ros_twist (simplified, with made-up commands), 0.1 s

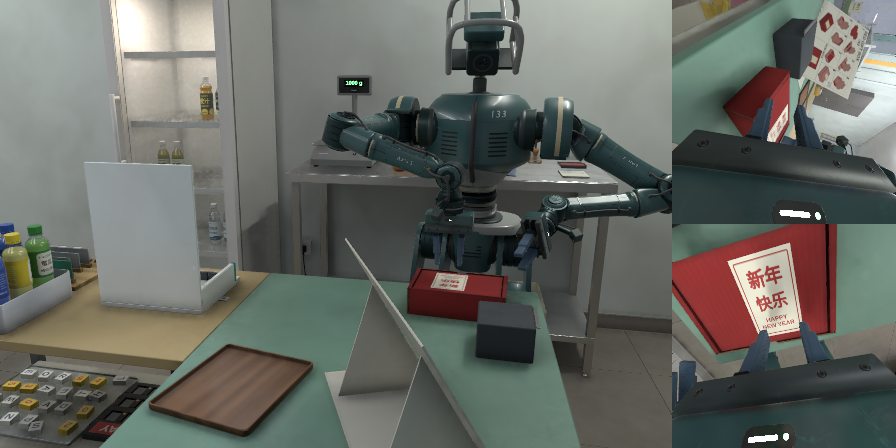R 395 -20 105, -1 2 -100, 2 -100 -2, 42. L 367 149 114, 85 -33 -41, 34 -24 91, 30. Base. Camera 1738 147 559, -91 -31 -26, -32 95 -1

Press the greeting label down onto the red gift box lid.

right_twist: {linear: {x: 0.102, y: -0.144, z: 0.129}, angular: {x: 0.58, y: 0.01, z: -0.01}}
right_gripper: {position: 0.047}
left_twist: {linear: {x: 0.000, y: 0.000, z: 0.000}, angular: {x: 0.00, y: 0.00, z: 0.00}}
left_gripper: {position: 0.030}
cmd_vel: {linear: {x: 0.000, y: 0.000}, angular: {z: 0.00}}
